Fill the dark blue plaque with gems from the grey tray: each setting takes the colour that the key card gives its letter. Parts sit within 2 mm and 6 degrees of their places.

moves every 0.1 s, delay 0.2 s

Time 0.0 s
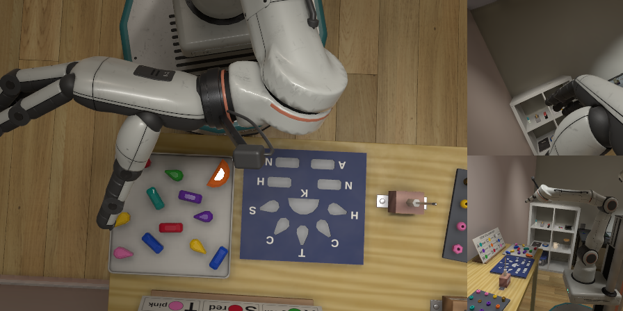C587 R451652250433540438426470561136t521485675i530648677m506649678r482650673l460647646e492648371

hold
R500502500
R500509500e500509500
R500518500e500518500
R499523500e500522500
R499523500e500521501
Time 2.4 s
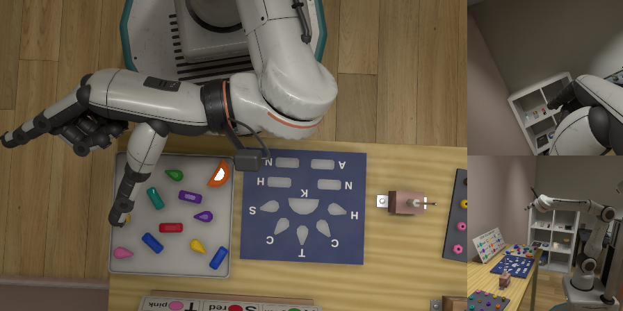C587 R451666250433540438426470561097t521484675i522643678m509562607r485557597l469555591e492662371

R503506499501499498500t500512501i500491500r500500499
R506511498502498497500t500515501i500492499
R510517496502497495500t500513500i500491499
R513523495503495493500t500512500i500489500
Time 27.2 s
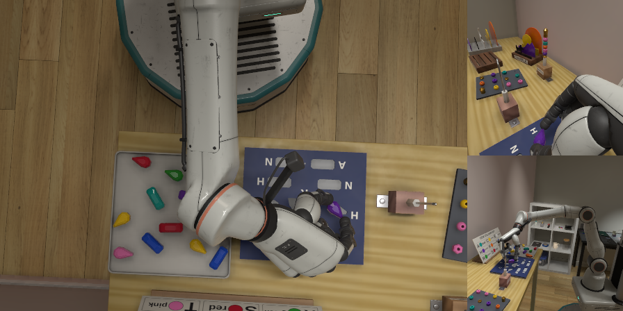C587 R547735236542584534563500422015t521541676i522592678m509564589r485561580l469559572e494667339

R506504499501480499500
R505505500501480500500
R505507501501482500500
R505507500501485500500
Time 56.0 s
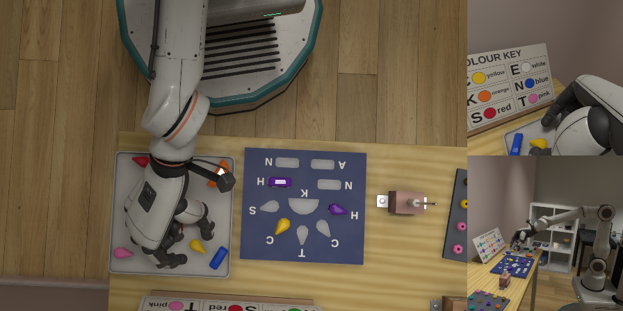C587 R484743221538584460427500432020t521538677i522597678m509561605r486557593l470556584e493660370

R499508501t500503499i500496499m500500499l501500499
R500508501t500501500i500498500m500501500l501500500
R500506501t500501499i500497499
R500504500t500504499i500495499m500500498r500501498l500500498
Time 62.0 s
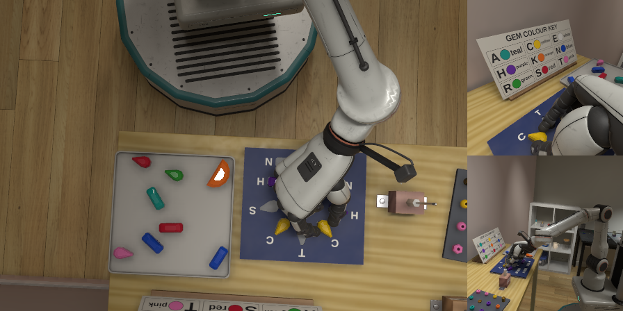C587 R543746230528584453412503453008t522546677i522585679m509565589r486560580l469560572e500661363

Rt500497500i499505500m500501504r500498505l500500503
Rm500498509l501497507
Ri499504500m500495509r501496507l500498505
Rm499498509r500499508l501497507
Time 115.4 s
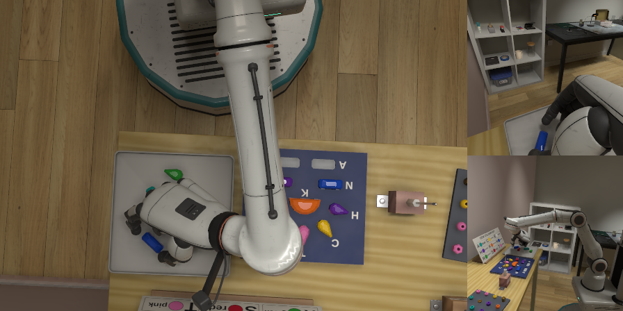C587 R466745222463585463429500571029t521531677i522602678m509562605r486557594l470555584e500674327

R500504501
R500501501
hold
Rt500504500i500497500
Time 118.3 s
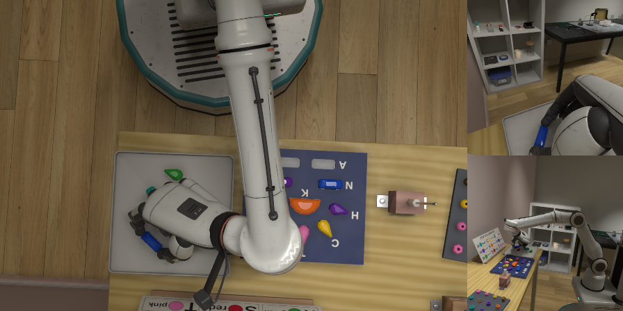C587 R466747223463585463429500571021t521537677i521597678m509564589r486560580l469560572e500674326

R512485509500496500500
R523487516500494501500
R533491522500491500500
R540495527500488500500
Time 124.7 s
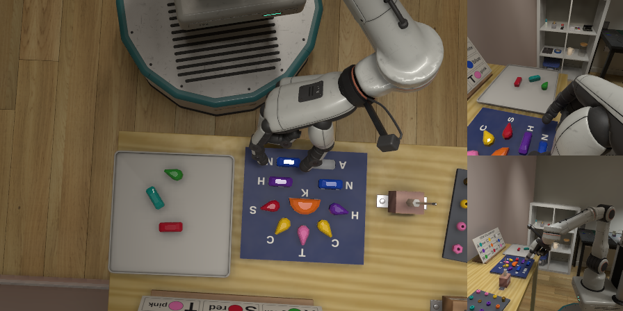C587 R524737259491586450402501518033t521528677i521605678m509562605r486557594l470555584e499660367

R452501486500520501500
R449502485499520501500
R449504485499520501500
R449505485500520501500
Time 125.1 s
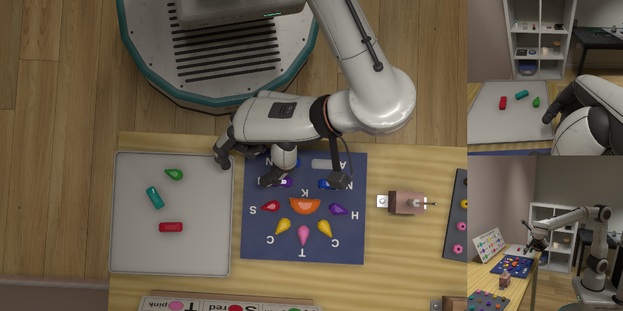C587 R505737254478586454410500544033t521528677i521605678m509562605r486557594l470555584e501661360

R451507485500520501500
R455507486500519501500
R461507488500517501500
R469506491500514501500
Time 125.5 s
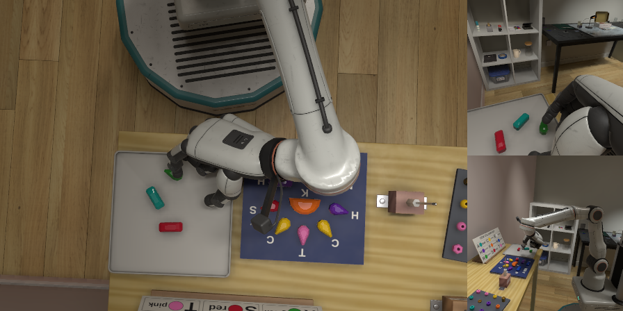C587 R483739247466586463427500568033t521528677i521605678m509562605r486557594l470555584e501664348

R477504494499511501500
R486502496499507500500
R494500499499503500500
hold
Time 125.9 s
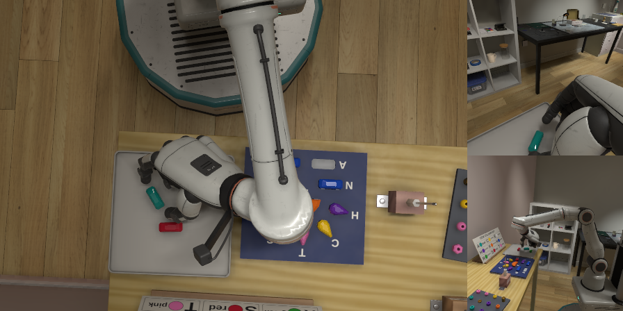C587 R469742243458586472444500583033t521528677i521605678m509562605r486557594l470555584e500668337

R499499501500500501500
hold
hold
R500502501t500503500i500497500
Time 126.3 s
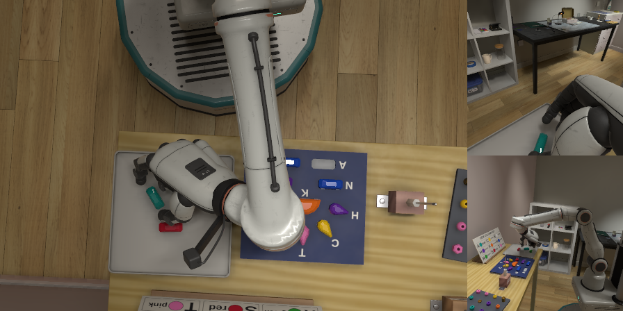C587 R467742243457586472446500584033t521528677i521605678m509562605r486557594l470555584e500669335

R500505501t500506499i500495499m500500499r500500499
R500508501t500502500i500497500m499500500r499500500
R500508501
R499508501m500500501
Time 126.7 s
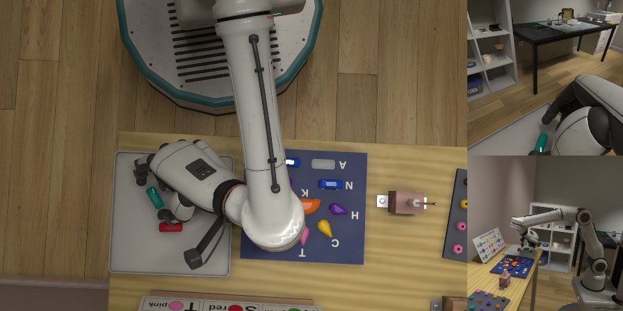C587 R467743243457586473446500584030t521531677i522603678m509562605r486557594l470555584e500669335

R499508501
R500506501
R500503501
hold
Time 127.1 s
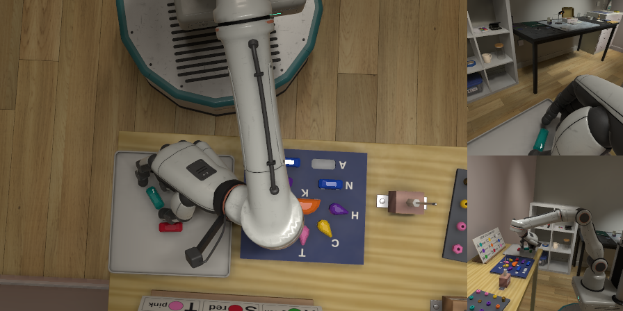C587 R467747243456586473446500584029t521531677i522602678m509561605r485557594l470555584e500670334

hold
hold
Rt500506500i500494500
hold
Rt500506500i500494500
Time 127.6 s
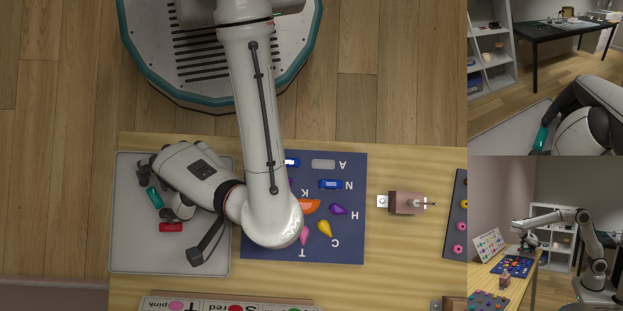C587 R467748243457586473446500584029t521531677i522602678m509561605r485557594l470555584e500670334

Rt500501500
Rt500504499i500495499m500500499r500500499
Rt500508498i500491498m500500496r500500496l501501497
Rt501510497i501490497m500499495l501501496
Rt501510498m500500495r500500496
Rt501511498i501490498m500500495r500500496l501501496
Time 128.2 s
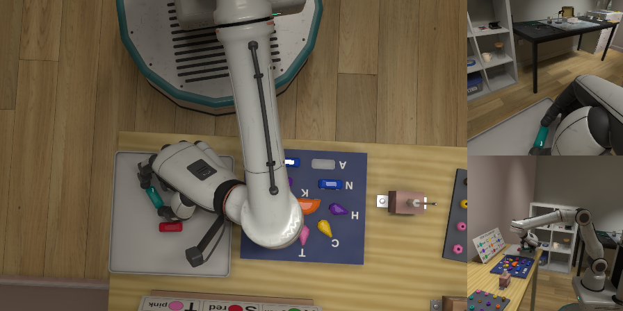C587 R467748243457586473446500584022t521536677i522596678m509561604r485557593l470555584e500670334

Rm500500495r500501496
Rm500500496r500501496l501501497
Ri501489498m500500496r500501496l500501497
Rm500500496r500501496l500501497
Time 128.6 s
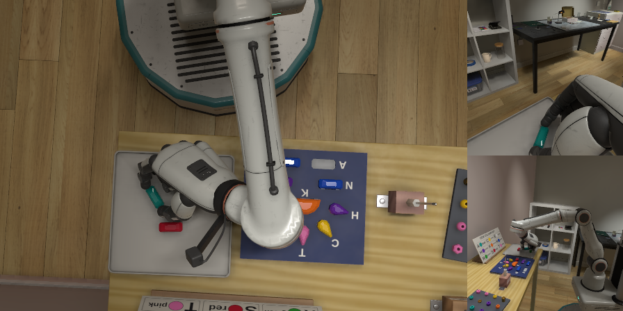C587 R467748243457586473446500584021t521537677i521596678m509561597r486558587l470557578e500670334

R500498501m500500496r500501496l500501497
R500495501
R499490500m500502498r500501497l500501498
R499486501
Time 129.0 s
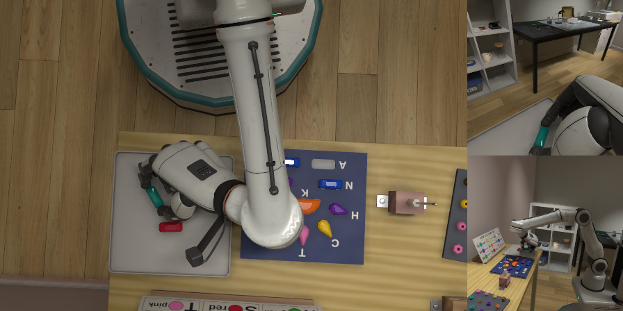C587 R467748243457586473446500584021t521536677i521596678m509561592r486559583l469558575e500670334

R502484502500499500500
R508483503500497500500m500501499r499502499
R517485505500494500500
R526489508500491500500
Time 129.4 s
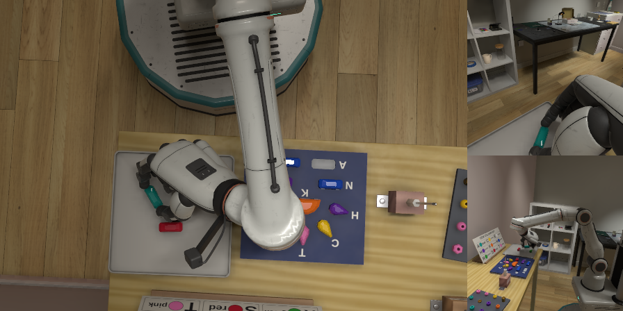C587 R467743243457586472446500584022t521536677i521596678m509563590r486559580l469559573e500669335

R536494510500487500500
R543497512500484500500
R549499513500482500500
R550499513500481500500
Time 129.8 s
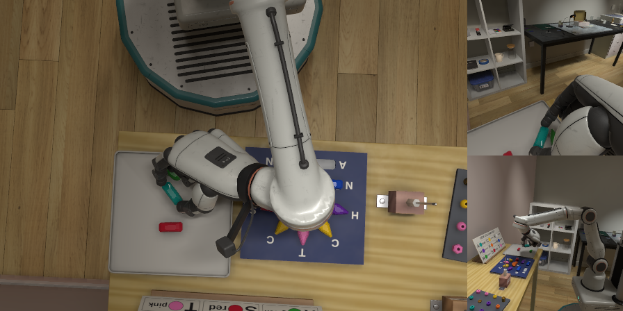C587 R479738245461586467435500576022t521536677i521596678m509564589r485561580l469559573e502666342

R551499513500481499500
R550499513500481499500
R551500513500481499500
R551501513500481499500
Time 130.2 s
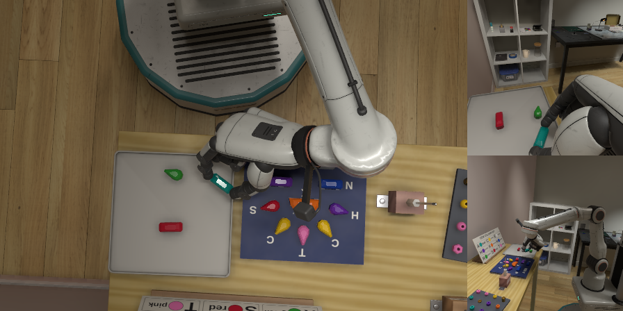C587 R501738250471586457416499555022t521536677i521596678m509564589r485561580l469559573e504663353

R551502513500480499500
R548503512500481499500
R544504510501483499500t500510498
R538505509501485499500
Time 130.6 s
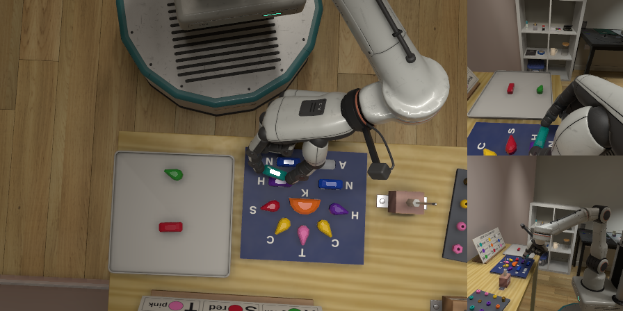C587 R524739255484585451404499529022t521536677i521596678m509564589r485561580l469559573e504662360

R530505507500488498500
R519504504500492498500
R509503502500495499500
R503502501
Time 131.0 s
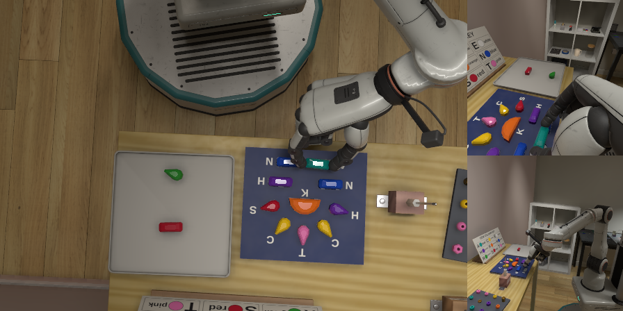C587 R542741259495586448400499507022t521536677i521596678m509564589r485561580l469559573e505662362

R499501500
R499500500
hold
hold
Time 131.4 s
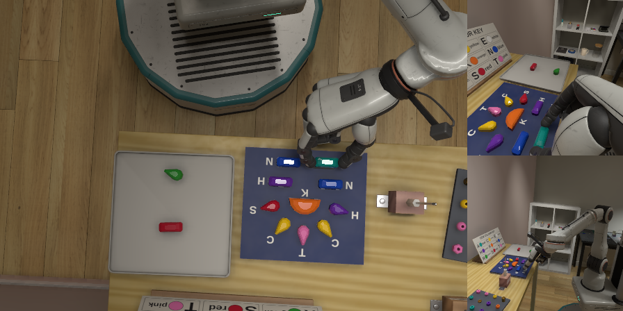C587 R545742259498586448400499503022t521536677i521596678m509564589r485561580l469559573e505661363

hold
R499501500
R499503499
R499504499
R499505500500501500500
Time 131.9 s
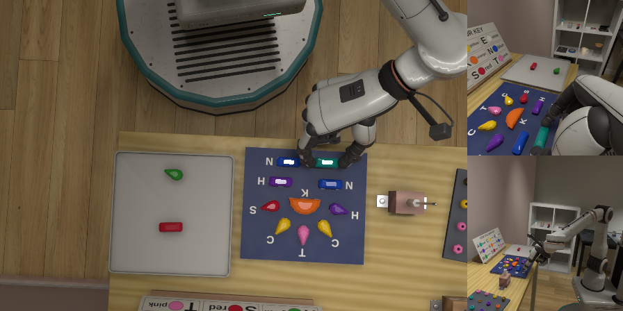C587 R545743259498586448400500503022t521536677i521596678m509564589r485561580l469559573e505661363

R499505501
R499504501
R499503501
R499502500
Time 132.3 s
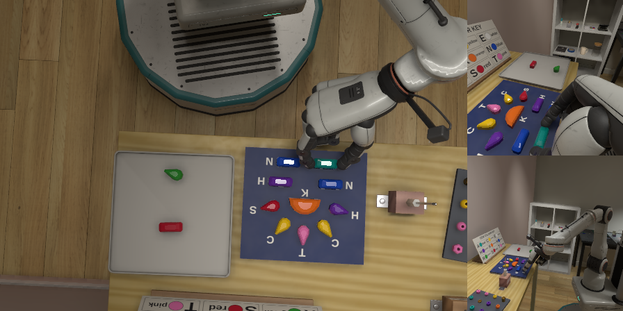C587 R545745259498586448400500504022t521536677i521596678m509564589r485561580l469559573e506662362

hold
hold
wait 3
R498500500
hold
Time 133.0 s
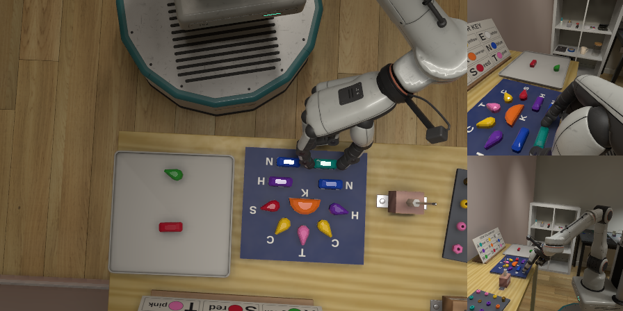C587 R545746259498586448400500504022t521536677i521596678m509564589r485561580l469559573e507662362

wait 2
R499499501
R499498500
R499499500
hold
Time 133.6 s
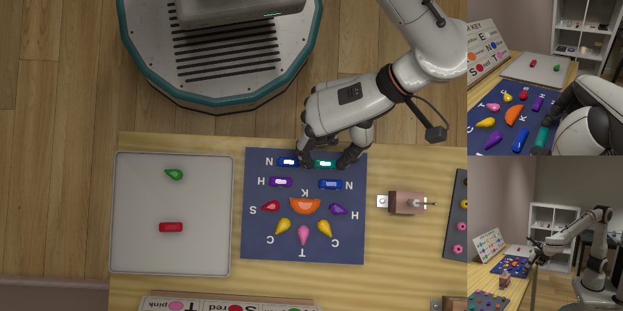C587 R544746259498586448400500504022t521536677i521596678m509564589r485561580l469559573e507662362

hold
hold
hold
hold
R499500500
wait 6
R499500500
hold
hold
Rt500505499i501494499
Rt499500500i500499500
Rt500499500i500501500
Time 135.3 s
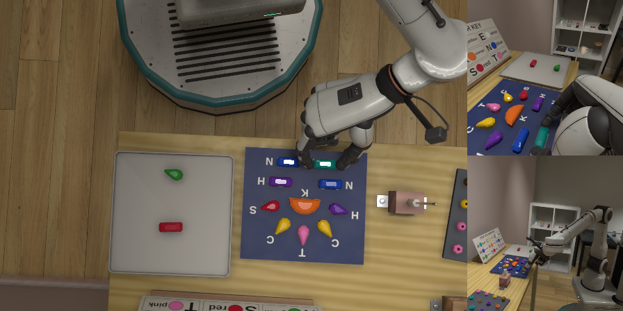C587 R544746259498586448400500504022t521536677i521596678m509564589r485561580l469559573e507662362

Rt500498500i500502500
Rt500497500i500502500
Rt500497500i500502500
Rt500495500i500503500
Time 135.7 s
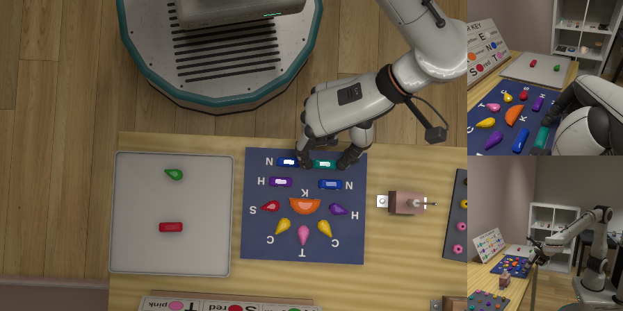C587 R544746259498586448400500504024t521535677i521598679m509564589r485561580l469559573e507662362

Rt499495500
Rt499495500
hold
R499497501r501500500l499500500
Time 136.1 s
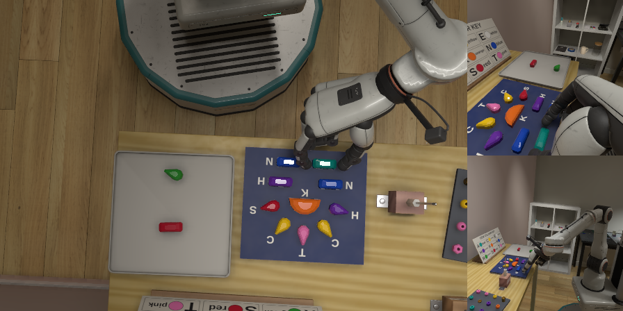C587 R544746259498586448400500504029t521532676i521601679m509564589r485561580l469559573e507662362

R499492501
R499483500t500501500m500499504r501499502l500499502
R499474500t500503500m500498509r500498506l501497507
R498468503t500497500i500505499m500497511r499498505l501498505
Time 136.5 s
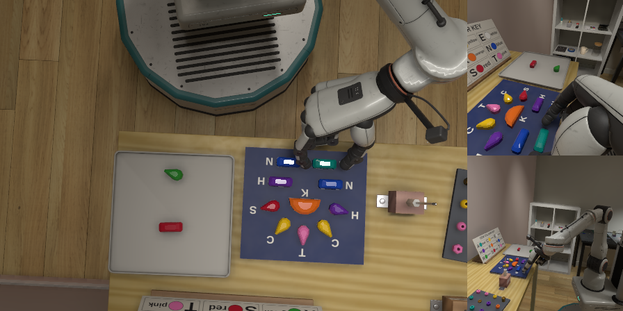C587 R544745259498586448400500504033t521529676i521601679m509564589r486561580l468559572e506662362

R495465508t500496500i500506499m500499510r499498509l502497505
R492464516m499500507l502498504
R488465524t501498500r500499507l502498504
R485471532m500501502r500500503
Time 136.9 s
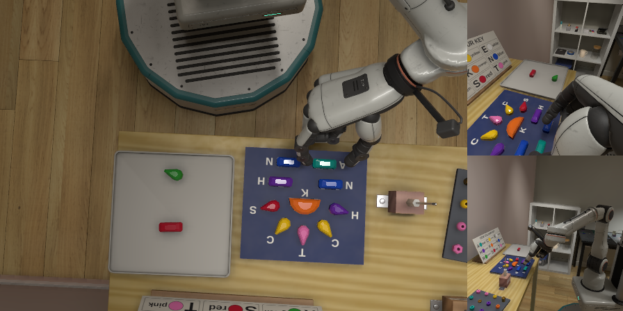C587 R544732260498586449400500504034t521527676i521605678m509561601r486558586l469556578e503661365

R483479537r500500503l500500502
R482488537l500501502
R483495534m500500501r500500501
R486499528
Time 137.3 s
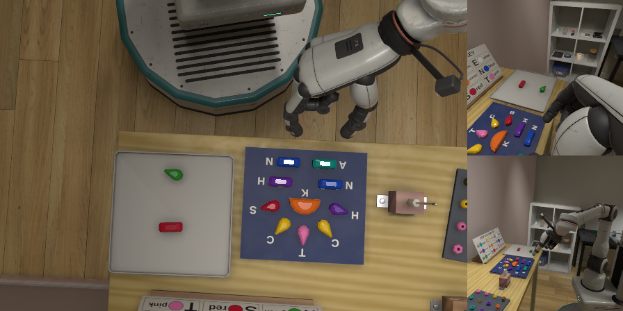C587 R538719273499586448400500503038t522526676i521608678m509562605r486557593l470554583e492660375

R491501520
R495502511
hold
hold
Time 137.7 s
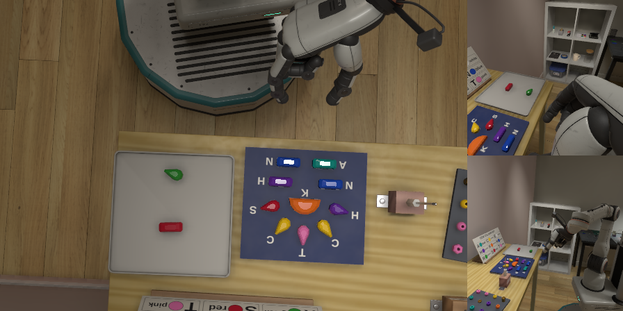C587 R533718285499585448400500503038t522526676i521608678m509562605r486557594l470555584e483661382

hold
R499500500500500500500
hold
hold
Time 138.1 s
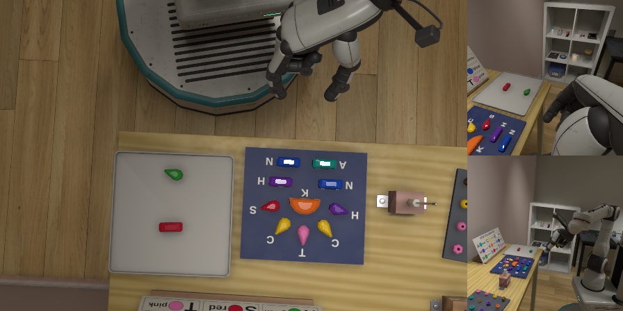C587 R532718286498586448400500504038t522526676i521608678m509562605r486557594l470555584e482661382

hold
hold
hold
hold
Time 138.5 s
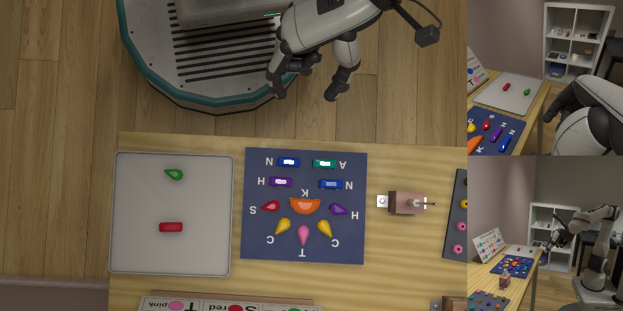C587 R532718286498586448400500503038t522526676i521608678m509562605r486557594l470555584e482661382

hold
hold
hold
hold
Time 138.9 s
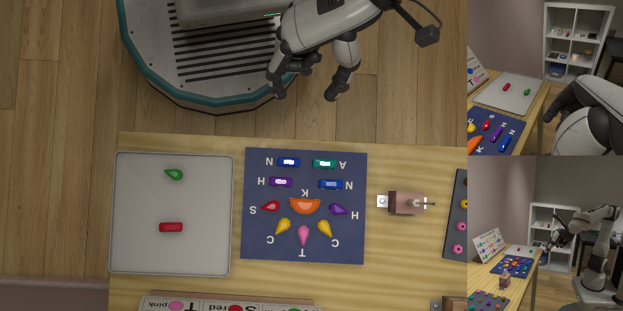C587 R532718286498586448400500503038t522526676i521608678m509562605r486557594l470555584e482661382

done
